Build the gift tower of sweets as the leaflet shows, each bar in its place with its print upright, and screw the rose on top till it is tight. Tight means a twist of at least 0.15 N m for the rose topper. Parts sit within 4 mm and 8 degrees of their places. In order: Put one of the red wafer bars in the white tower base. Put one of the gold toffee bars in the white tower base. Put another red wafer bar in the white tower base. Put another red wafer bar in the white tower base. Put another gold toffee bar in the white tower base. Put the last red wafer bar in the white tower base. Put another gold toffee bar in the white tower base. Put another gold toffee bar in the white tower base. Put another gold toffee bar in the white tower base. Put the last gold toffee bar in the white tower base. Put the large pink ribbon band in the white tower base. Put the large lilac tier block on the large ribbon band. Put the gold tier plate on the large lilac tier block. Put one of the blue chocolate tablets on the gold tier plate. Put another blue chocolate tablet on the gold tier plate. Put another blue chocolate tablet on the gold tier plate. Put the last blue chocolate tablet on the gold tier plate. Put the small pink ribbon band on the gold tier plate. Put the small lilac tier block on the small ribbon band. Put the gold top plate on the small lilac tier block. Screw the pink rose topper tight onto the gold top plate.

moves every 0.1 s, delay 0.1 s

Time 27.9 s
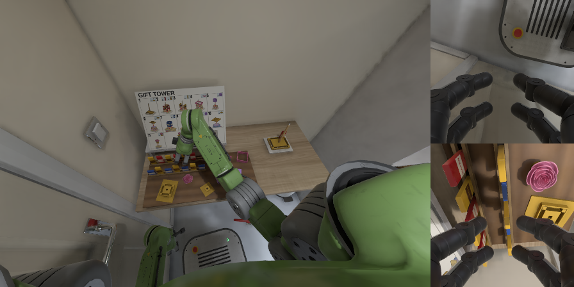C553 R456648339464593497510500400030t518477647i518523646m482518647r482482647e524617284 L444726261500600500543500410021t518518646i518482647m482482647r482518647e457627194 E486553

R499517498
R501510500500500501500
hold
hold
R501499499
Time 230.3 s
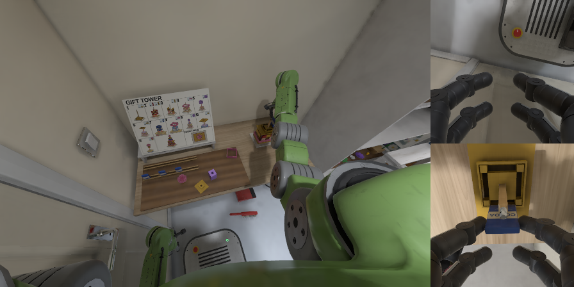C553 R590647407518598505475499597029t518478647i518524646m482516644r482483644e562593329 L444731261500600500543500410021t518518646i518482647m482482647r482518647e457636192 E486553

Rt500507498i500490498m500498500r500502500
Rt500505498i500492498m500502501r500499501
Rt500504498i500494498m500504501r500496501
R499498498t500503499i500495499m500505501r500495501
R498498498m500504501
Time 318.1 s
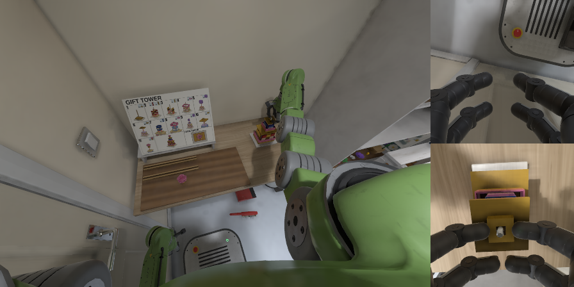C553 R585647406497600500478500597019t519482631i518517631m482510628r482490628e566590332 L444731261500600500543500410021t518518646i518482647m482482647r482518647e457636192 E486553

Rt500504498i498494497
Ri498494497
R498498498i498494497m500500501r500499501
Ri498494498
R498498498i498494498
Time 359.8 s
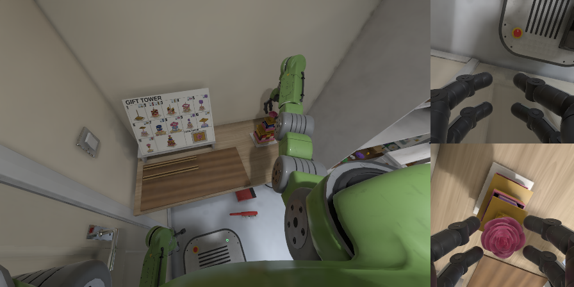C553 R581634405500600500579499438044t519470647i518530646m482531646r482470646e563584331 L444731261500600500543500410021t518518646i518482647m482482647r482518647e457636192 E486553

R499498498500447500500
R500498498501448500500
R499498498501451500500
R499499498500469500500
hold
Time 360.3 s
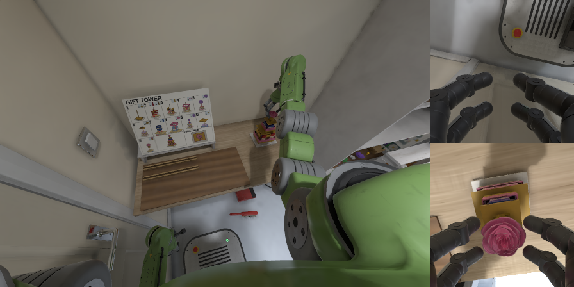C553 R580633405500600500598500519044t519470647i518530646m482531646r482470646e562580330 L444731261500600500543500410021t518518646i518482647m482482647r482518647e457636192 E486553

hold
hold
Rt500506500i500495500m500495500r500505500
R500499498500500500500t500511500i500489500m500489500r500511500
Rt500512500i500488500m500488500r500512500
R499499499t500502500i500494500m500490500r500505500
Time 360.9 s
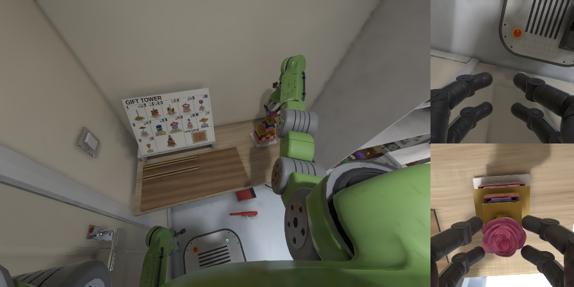C553 R581633405500600500598500520033t519476647i518525647m482525647r482476647e563580330 L444731261500600500543500410021t518518646i518482647m482482647r482518647e457636192 E486553

Rt500503499i500496499m500497499r500502499
Rt500507497i500491497m500492497r500507497
Rt500509497i500489496m500491496r500510496
Rt500507497i500491497m500492497r500508497
Rt500506498r500507498
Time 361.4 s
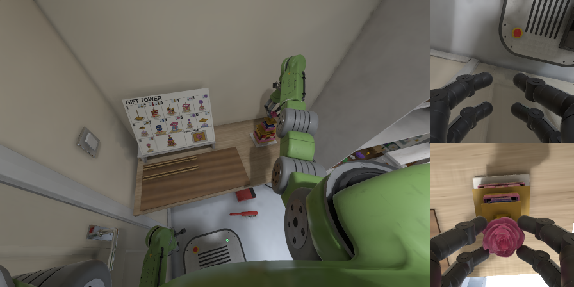C553 R580634405500600500598500520029t519478646i518523646m482523646r482478646e562580330 L444731261500600500543500410021t518518646i518482647m482482647r482518647e457636192 E486553

R499500498
R499501498500512500500
R499501499500533500500
R499500499500548500500
R499500498500554500500t500506498i500492498m500492498r500507498
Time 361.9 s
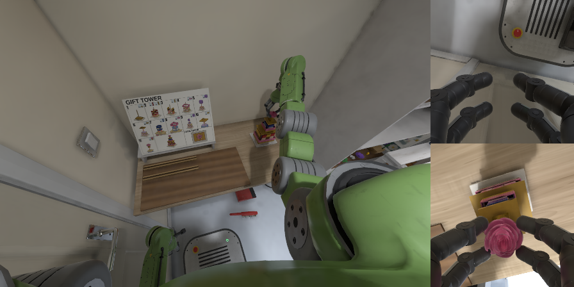C553 R581634405500600500598500479028t519479646i518522646m482522646r482479646e563583330 L444731261500600500543500410021t518518646i518482647m482482647r482518647e457636192 E486553

R499500498500554500500
R499500499500554500500
R499500499500554500500
R499500498500554500500
R499500498500553500500
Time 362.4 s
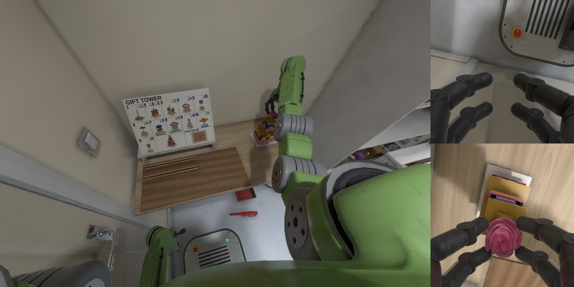C553 R580634405500600500533500406026t519479646i518521646m482521646r482480645e563587331 L444731261500600500543500410021t518518646i518482647m482482647r482518647e457636192 E486553

R499500498500553500500
R499500498500554500500
R499500498500554500500
R499500498500554500500
R499500498499554500500
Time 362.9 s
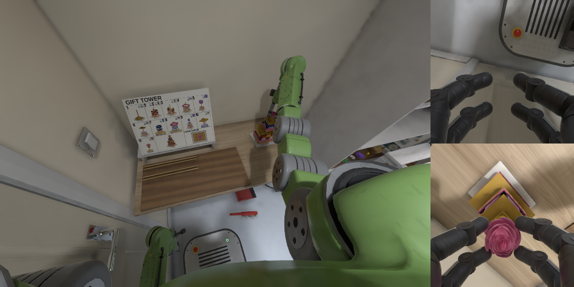C553 R580634405500600500438500421026t519479646i518521646m482520645r482480645e563590332 L444731261500600500543500410021t518518646i518482647m482482647r482518647e457636192 E486553

R499500498499553500500
R499499498500553500500
R499499498500554500500
R499499498500554500500
R499499497500554500500
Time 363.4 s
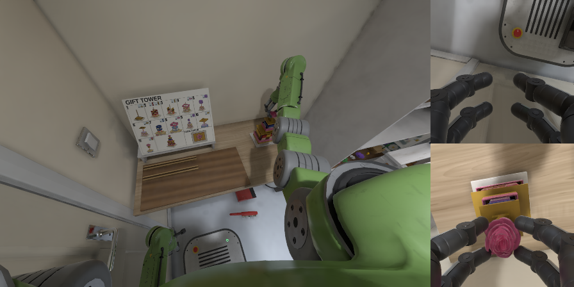C553 R581634405500600500400500510025t519479646i518521646m482520645r482480645e563592332 L444731260500600500543500410021t518518646i518482647m482482647r482518647e457636192 E486553

R499499497500554500500
R499499498500554500500
R498499498500553500500
R498499498501553500500
R498499498501554500500
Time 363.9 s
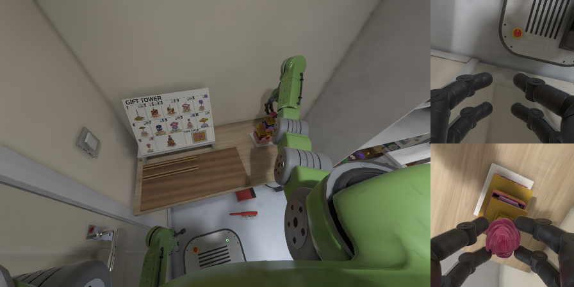C553 R581634405500600500455500589025t519480646i518520646m482520645r482480645e563593332 L444731260500600500543500410021t518518646i518482647m482482647r482518647e457636192 E486553

R498499498500554500500m500495499
R498499498500554500500
R498499499500554500500t500505499
R498499499500554500500m500494498
R498499499500553500500
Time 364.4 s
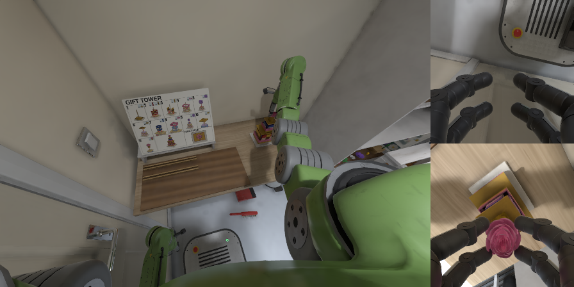C553 R581634405500600500552500585024t519480646i518521646m482521646r482481645e563593333 L444731261500600500543500410021t518518646i518482647m482482647r482518647e457636192 E486553

R499499499501553500500
R499499499501541500500
R499499499500520500500
hold
R499499499500501500500
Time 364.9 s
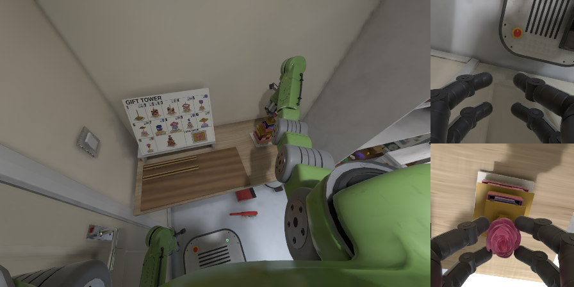C553 R581634405500600500590500543024t518480646i518521646m482521645r482481645e563594333 L444731261500600500543500410021t518518646i518482647m482482647r482518647e457636192 E486553

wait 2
Rt500502499i500497499m500497499r500503499
R499498499t500499500i500499500m500500501r500501500
Ri500501500m500501500r500499500
R499497499500499500500t500498500i500502500m500502500r500498500
R499498498500494500500t500498500i500502500m500502500r500498500
R499498498500486500500t500497500i500503500m500503500r500497500
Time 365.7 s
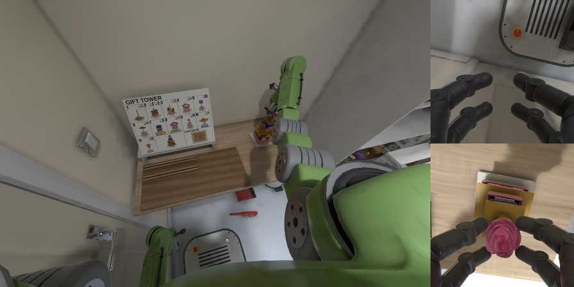C553 R581634405500600500590500543028t518478646i518522646m482522646r482479646e563593333 L444731261500600500543500410021t518518646i518482647m482482647r482518647e457636192 E486553

R499499498500470500500t500493500i500507500m500507500r500493500
R499499498501456500500i500507500m500507500r500493500
R499498498501450500500t500495500i500506500r500494500
R499498499500448500500i500503501r500496501
R499499499500447500500m500501501r500498501
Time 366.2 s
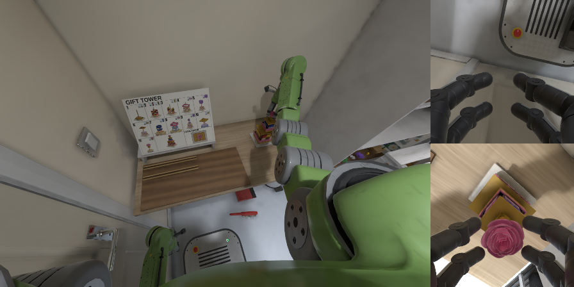C553 R580634405500600500540500592044t518470646i518530646m482530646r482471646e563593333 L444731261500600500543500410021t518518646i518482647m482482647r482518647e457636192 E486553

R499499498500448500500
R500499498500448500500i500499500
R499499498500448500500
R499499498500448500500
R499498498500448500500
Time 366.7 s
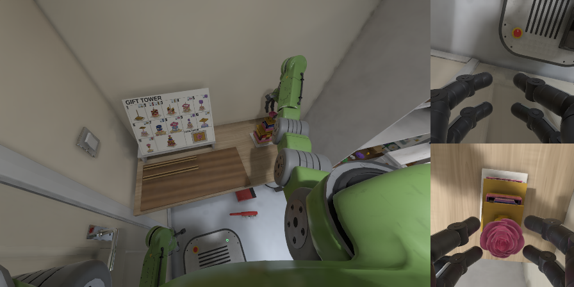C553 R580634404499600500446500584045t518470646i518531647m482531647r482469647e563592332 L444731261500600500543500410021t518518646i518482647m482482647r482518647e457636192 E486553

R499498499501448500500e499500500
R499499499501448500500
R500499498500448500500
R500498498500448499500
R499499498500448500500
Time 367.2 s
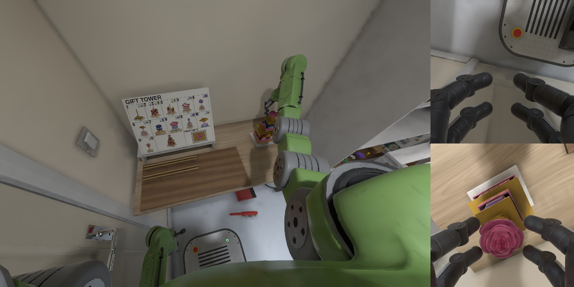C553 R581633405500600500400500502044t518470646i518531647m482531647r482469647e563590332 L444731260500600500543500410021t518518646i518482647m482482647r482518647e457636191 E486553

R498499499500448500500
R499498499501447500500e499499500 Le500499501
R499498498501448500500
R500499498500448500500
R499500498500448500500
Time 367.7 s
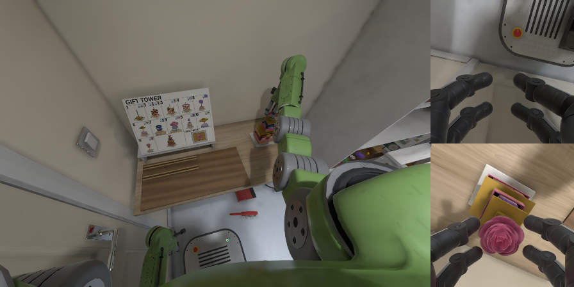C553 R580633405500600500442500418044t518470646i518531647m482531647r482469647e563589332 L444731261500600500543500410021t518518646i518482647m482482647r482518647e457636192 E486553

R499499499500447500500
R499499499500452500500
R499498499501470500500
hold
hold
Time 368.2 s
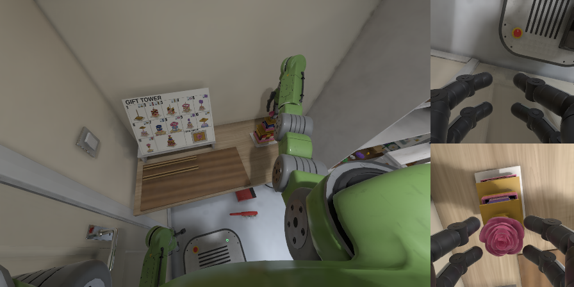C553 R580634405500600500515500401044t518470646i518531647m482531647r482469647e563587331 L444731261500600500543500410021t518518646i518482647m482482647r482518647e457636192 E486553

R500499498500500500500
hold
R499499498
hold
Rt500502501i500497500m500497500r500503500
Rt500507501i500491500m500491500r500509500
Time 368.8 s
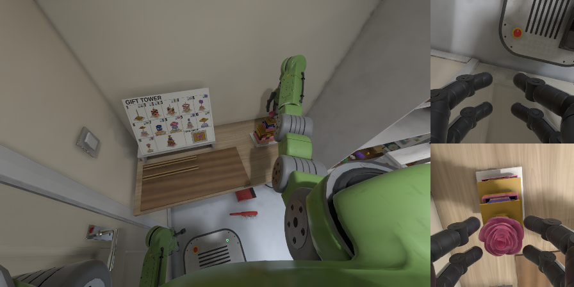C553 R580634405500600500515500401044t518470646i518530647m482530647r482470647e563587331 L444731261500600500543500410021t518518646i518482647m482482647r482518647e457636192 E486553

Rt500511501i500488500m500487500r500512500
Rt500503499i500498499m500498499r500502499
Rt500504498i500494498m500496498r500504498
Ri500493497m500496498r500505498
Rt500506498i500491497m500493498r500508498
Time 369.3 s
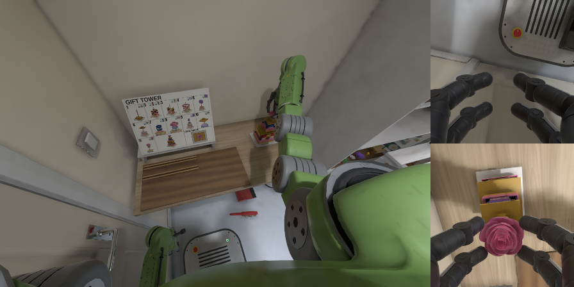C553 R580634405500600500515500401034t518475647i518525647m482523646r482476646e563587331 L444731261500600500543500410021t518518646i518482647m482482647r482518647e457636192 E486553

R499499498i500491498m500494499r500507499
R499500498500504499500r500506499
R499500499500522500500
R499500499500542500500
R500500498500552500500t500506499r500506499
R500500498500554500500t500507498i500492498m500494498r500507498
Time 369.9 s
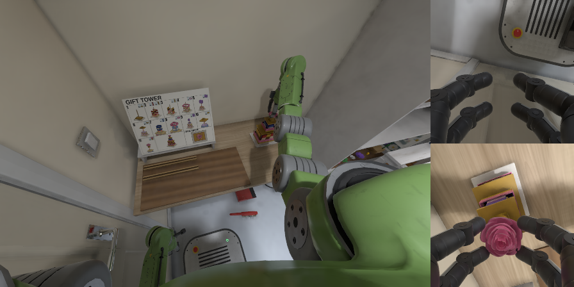C553 R580634405500600500473500404031t518476646i518523646m482521646r482477646e563589332 L444731261500600500543500410021t518518646i518482647m482482647r482518647e457636192 E486553

R500500499500553500500t500508498i500491498m500493498r500508498
R500500498500553500500
R499500498500554500500
R499500498500554500500
R499500498499554500500
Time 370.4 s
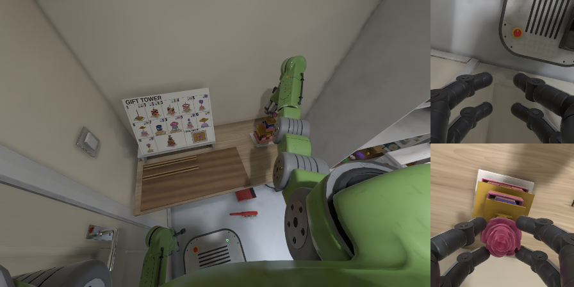C553 R580634405500600500408500461029t518477646i518522646m482521646r482478646e563591332 L444731261500600500543500410021t518518646i518482647m482482647r482518647e457636192 E486553

R499500497499553500500
R499500497500553500500
R499500497500554500500
R498500497500554500500
R498500498500552500500
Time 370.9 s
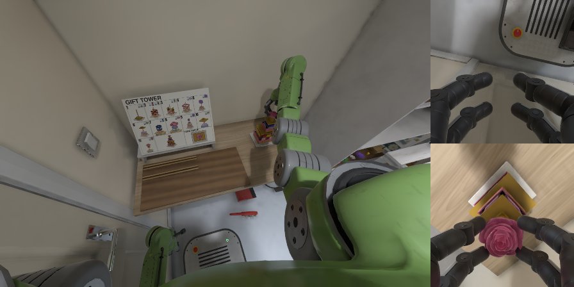C553 R581634405500600500424500565031t519476646i518524647m482522646r482477646e563593332 L444731260500600500543500410021t518518646i518482647m482482647r482518647e457636191 E486553

R498500498500543501500
R498500498500533500500
R498500498500523500500
R498500499500515500500
R498500499500508500500
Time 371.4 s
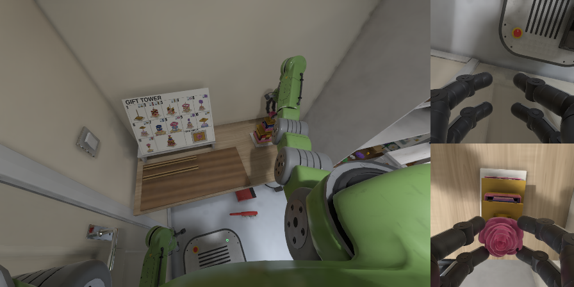C553 R581634405500600500477500597032t519475646i518524647m482522646r482477646e563593333 L444731261500600500543500410021t518518646i518482647m482482647r482518647e457636192 E486553

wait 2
Rt500506499i500492498m500494499r500506499
Rt500502500i500497500m500498500r500502500
Rt500499500i500501500m500501500r500499500
Rt500499500m500501500r500499500
Rt500498500i500502500m500502500r500498500
Rt500498500i500502500m500503500r500497500
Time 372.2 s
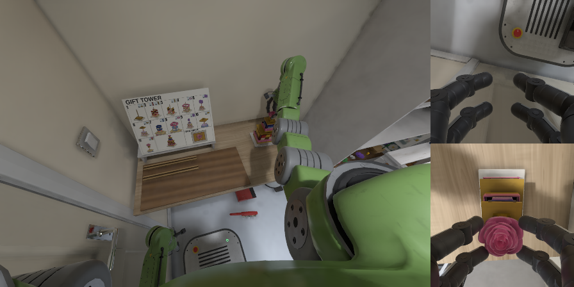C553 R581634405500600500481500598036t519473647i518525647m482523646r482477646e563593333 L444731261500600500543500410021t518518646i518482647m482482647r482518647e457636192 E486553

Rt500495500i500506500m500507500r500492500
Rt500489499i500512499m500511500r500486500
Rt500492500i500509500m500510500r500486500
Rt500496500r500493500
Rr500499500
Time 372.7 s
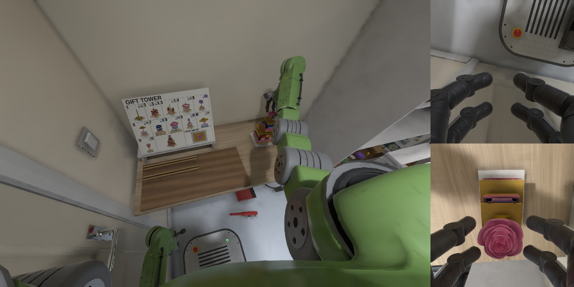C553 R580634405500600500481500598056t519463647i518535647m482534646r482463646e563593332 L444731261500600500543500410021t518518646i518482647m482482647r482518647e457636192 E486553

hold
hold
hold
R499496499
R499483498
R500470497
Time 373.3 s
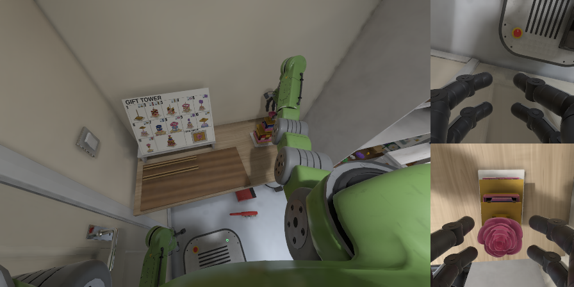C553 R580632405500600500481500598056t519464647i518536647m482536646r482464646e563592333 L444731260500600500543500410021t518518646i518482647m482482647r482518647e457636192 E486553

R502472491
R505481485
R506486482
R506487480
R507489474
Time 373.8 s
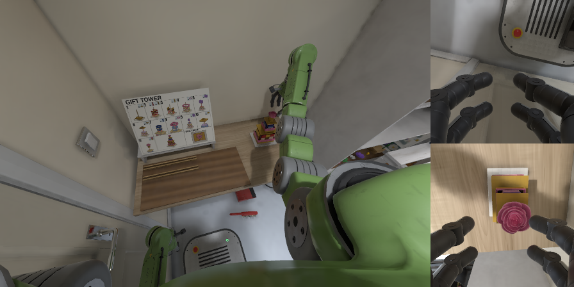C553 R583621398500600500481500598056t519464647i518536647m482536646r482464646e564587328 L444731261500600500543500410021t518518646i518482647m482482647r482518647e457636192 E486553

R511493465
R513497458
R512499459
R510501464e500495469 Le500500502
R507502473e499495478
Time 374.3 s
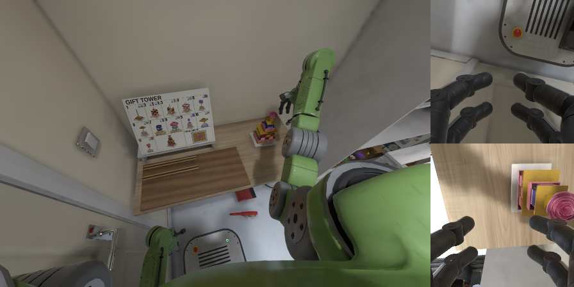C553 R589620379500600501481499598056t519464647i518536647m482536646r482464646e565585311 L444731261500600500543500410021t518518646i518482647m482482647r482518647e457636192 E486553

R505502481e499496484 Le500499501
R502502490
R501501496499501500500
hold
hold
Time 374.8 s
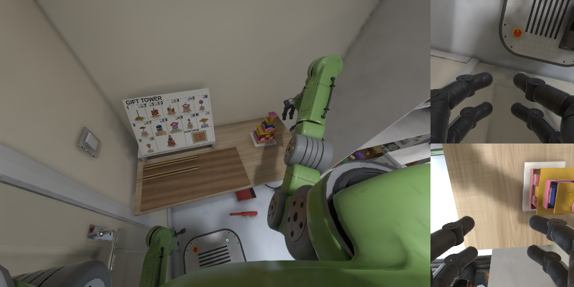C553 R591621374500600500482500598056t519464647i518536647m482536646r482464646e565585306 L444731261500600500543500410021t518518646i518482647m482482647r482518647e457636192 E486553

hold
hold
hold
hold
hold
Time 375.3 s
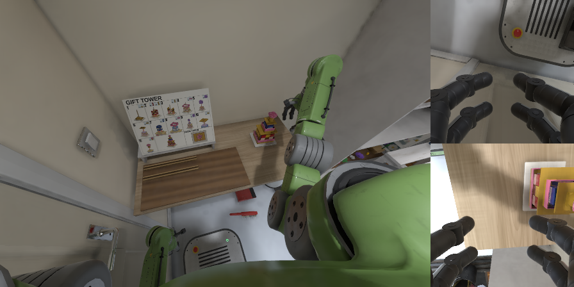C553 R591621374500600500482500598056t519464647i518536647m482536646r482464646e565585307 L444731261500600500543500410021t518518646i518482647m482482647r482518647e457636192 E486553

hold
hold
hold
hold
hold
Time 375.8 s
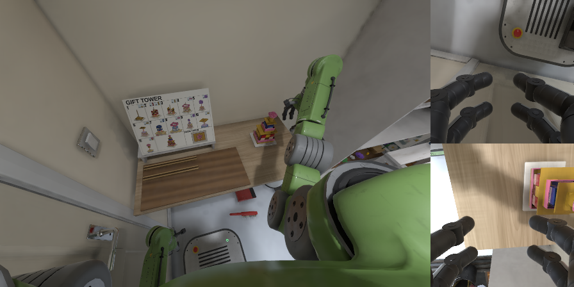C553 R591621374500600500482500598056t519464647i518536647m482536646r482464646e565585307 L444731261500600500543500410021t518518646i518482647m482482647r482518647e457636192 E486553

done
